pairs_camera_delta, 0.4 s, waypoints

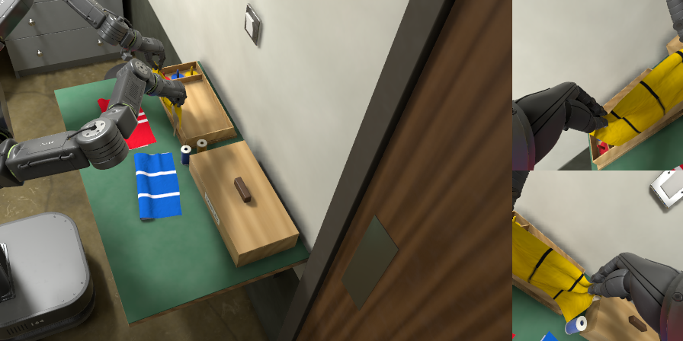R -241 -204 1588, 5 57 82, 91 -37 20, 0, tips 14 35 106, 21 43 106, 7 42 106, -8 36 47, -18 35 43. L -314 -338 1683, 6 56 83, -91 37 -19, 0, tips 13 -30 105, 20 -41 105, 6 -39 106, -8 -36 47, -18 -35 42. Base. Camera 1335, 11 -62 -78

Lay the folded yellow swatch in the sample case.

R: position x=+122 y=-66 z=+72 rotation rx=+3.7 ry=+6.3 rz=-4.8 thumb thumb_x=+1 thumb_y=+22 thumb_z=-9 index index_x=-5 index_y=-12 index_z=-5 middle middle_x=-2 middle_y=-10 middle_z=-5 ring ring_x=+0 ring_y=-1 ring_z=+1 little little_x=+0 little_y=+0 little_z=+0 | L: position x=+120 y=-65 z=+73 rotation rx=+3.4 ry=+6.2 rz=-4.6 thumb thumb_x=+1 thumb_y=-22 thumb_z=-9 index index_x=-3 index_y=+9 index_z=-4 middle middle_x=-3 middle_y=+8 middle_z=-6 ring ring_x=+0 ring_y=+1 ring_z=+1 little little_x=+1 little_y=+1 little_z=+1 | base forward=+0 left=+0 turn_left=+0.0
